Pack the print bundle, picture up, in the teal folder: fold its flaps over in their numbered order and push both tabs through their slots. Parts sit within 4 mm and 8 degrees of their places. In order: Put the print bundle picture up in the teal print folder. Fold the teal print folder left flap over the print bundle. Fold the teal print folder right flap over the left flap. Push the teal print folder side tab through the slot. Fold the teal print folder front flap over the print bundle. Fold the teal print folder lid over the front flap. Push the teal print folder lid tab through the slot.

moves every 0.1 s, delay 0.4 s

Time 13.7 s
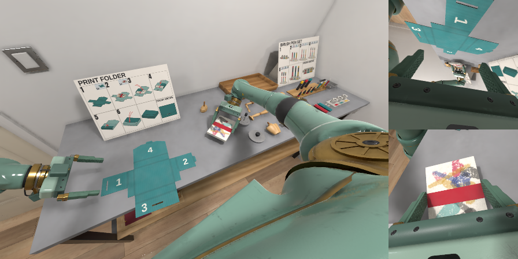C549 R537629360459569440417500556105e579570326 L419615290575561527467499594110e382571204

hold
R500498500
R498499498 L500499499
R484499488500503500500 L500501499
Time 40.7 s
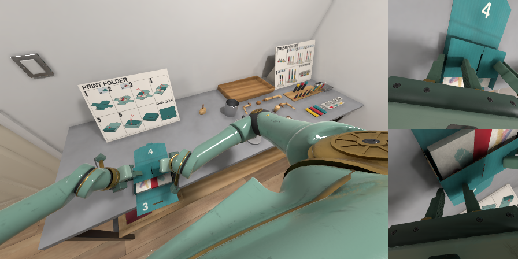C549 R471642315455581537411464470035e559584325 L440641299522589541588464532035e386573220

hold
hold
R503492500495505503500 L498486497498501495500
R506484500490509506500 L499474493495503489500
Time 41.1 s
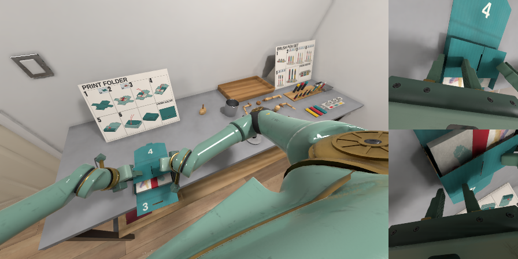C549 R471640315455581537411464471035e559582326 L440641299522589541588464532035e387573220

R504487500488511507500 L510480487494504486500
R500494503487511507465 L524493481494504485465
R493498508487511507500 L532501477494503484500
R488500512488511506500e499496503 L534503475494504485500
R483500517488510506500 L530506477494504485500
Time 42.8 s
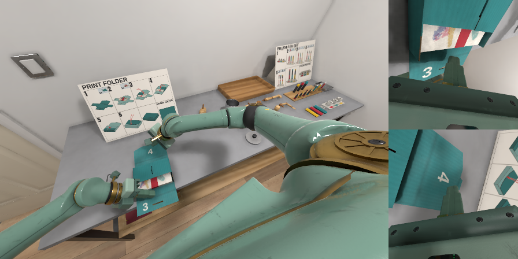C549 R449636340440579514437443553000e552580327 L462642282571569516562429533000e389582213

R489510511488511507500
R490511510488511507500
R492511509489510506500
R495506505493506504500
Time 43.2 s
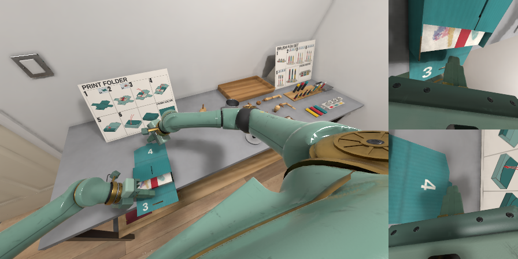C549 R443639347433574510456450574000e547583325 L462642282571569516562429533000e389582213

hold
hold
hold
R501502497500501500500 L500504499
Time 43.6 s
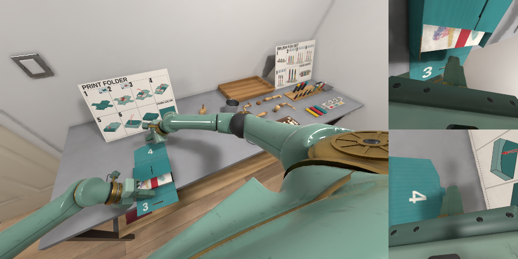C549 R439643351428569508470459586000e543586323 L462642282571569516562429533000e389582213

R501504494500502500500 L500507498
R501505494 L500507498
R501505496 L500504499
R501503496 L501503500
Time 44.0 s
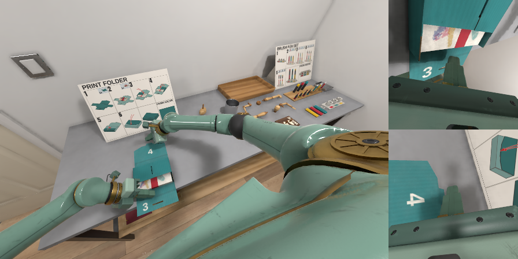C549 R439644351428569508471459587000e544586322 L462643282571569516562429533000e389582213

R502500495 L501504500
R502498495
R501498496
R501497496
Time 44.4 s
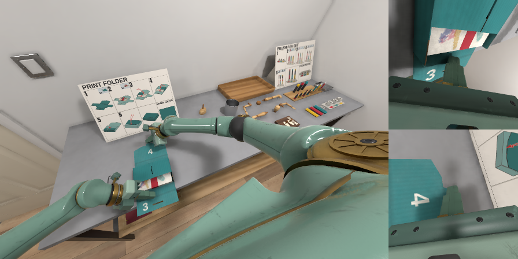C549 R440646349428569510472459587000e544588321 L462645281571569516561428533000e389583213

R501496496
R500498500
R498500505
R498502504
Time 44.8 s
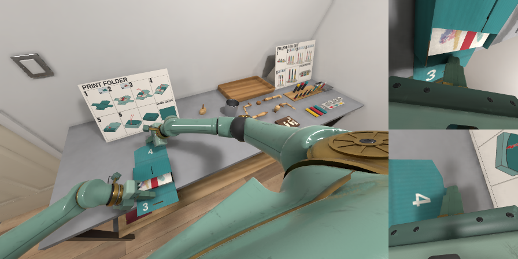C549 R440645349428569510473459587000e545588322 L462645281571568516561428533000e389583213

R500503500
R502503497
R502500496e503498501
R502498495
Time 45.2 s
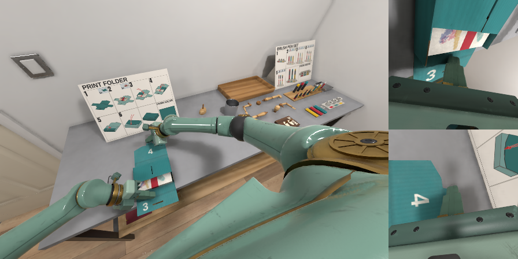C549 R439645350428569509472459587000e544587322 L462645281571568516561428533000e389583213

R502497494
R502497494
R502498493
R502499493
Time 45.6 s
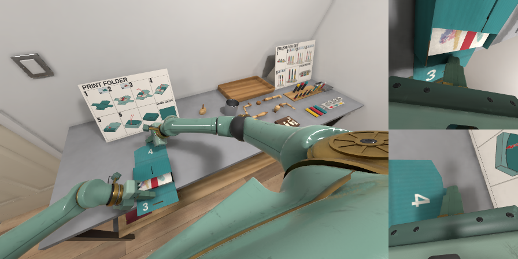C549 R440645348428569510473459587000e545587322 L462645281571568516561428533000e389583213

R502500493
R502504494495498501500
R502507495491497502500
R502505498490498503500
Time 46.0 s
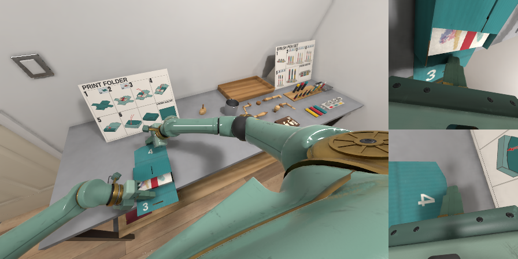C549 R441644346428569510472459587000e546587322 L462645281571568516561428533000e389583213

R501503499490498502500
R501503501490498501500
R501502501491499502500
R501498501494500502500
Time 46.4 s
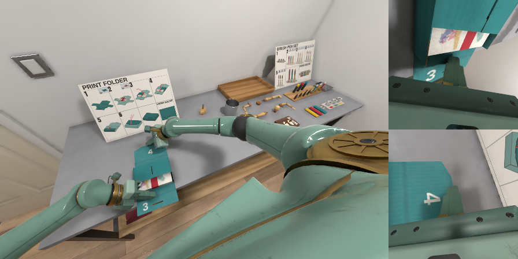C549 R441645344426567501471467590000e547587322 L462645281571568516561428533000e389583213

R502496499495500501500
R505496490495499501500 L501502500
R507500482495499501500 L501501500
R505504486496500501500
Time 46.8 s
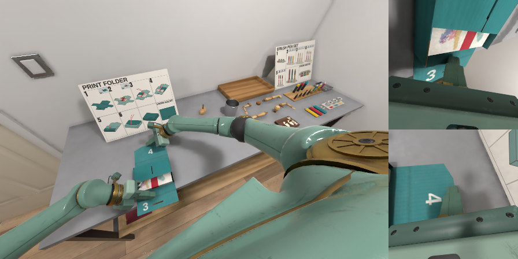C549 R441645344424564490470479593000e545588321 L462645281571568516561428533000e389583213

R501506494497500501500
R499504499
hold
hold
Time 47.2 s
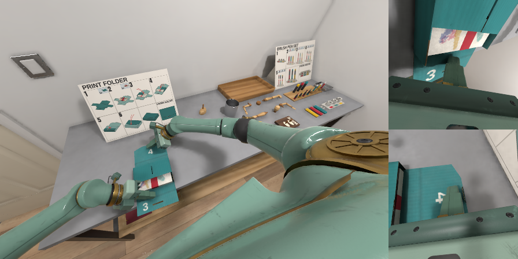C549 R443645339423562486470484594000e549590321 L462645281571569516562429533000e389583213

hold
hold
hold
R499504500 L500498500
